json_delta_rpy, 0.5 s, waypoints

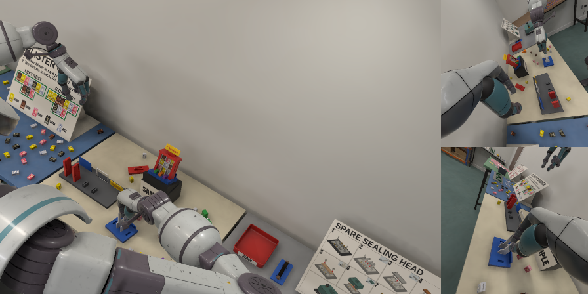R 464 -42 101, 5 16 -99, 38 91 17, 0, tips 22 50 153, 26 69 155, 8 56 79. L 622 355 327, -1 0 -100, -25 97 0, 16, tips 22 -32 153, 23 -84 154, 9 -54 93. Base. Camera -224 -643 1274, 69 30 -66, 53 -83 17

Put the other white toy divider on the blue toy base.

{"right": {"position": {"x": -0.2, "y": -3.1, "z": 0.3}, "grip": 0.01, "thumb": {"thumb_x": 0.7, "thumb_y": -7.3, "thumb_z": -0.4}, "index": {"index_x": -0.3, "index_y": 6.8, "index_z": -0.5}, "middle": {"middle_x": 0.0, "middle_y": -0.5, "middle_z": 3.5}}, "left": {"position": {"x": 0.1, "y": -0.1, "z": -0.2}, "rotation": {"roll": -0.1, "pitch": 0.0, "yaw": -0.1}, "thumb": {"thumb_x": 0.1, "thumb_y": 0.6, "thumb_z": 0.0}, "index": {"index_x": -0.4, "index_y": 0.1, "index_z": 0.0}, "middle": {"middle_x": 0.0, "middle_y": -0.1, "middle_z": 0.2}}, "base": {"forward": -0.1, "left": 0.1, "turn_left": 0.0}}
